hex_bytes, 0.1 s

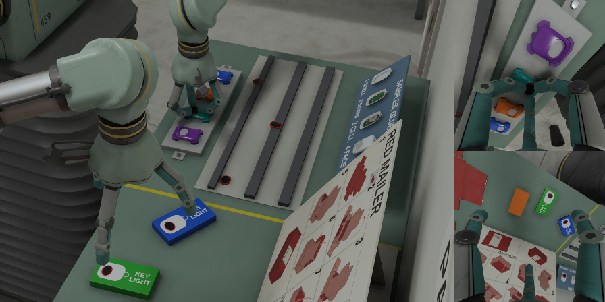R -119 726 687, 0 100 0, 36 0 93, 142, tips 0 -82 147, 71 41 147, -71 41 147. L -50 936 1182, 0 100 0, -74 0 -68, 16, tips 0 17 133, 13 -7 133, -15 -8 133. Camera 946, 1 66 75, 100 -2 0

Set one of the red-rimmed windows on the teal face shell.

800800800800800800000800800800800800800800800800800800800800800800FDA8008248108267F381A7DA7E681A
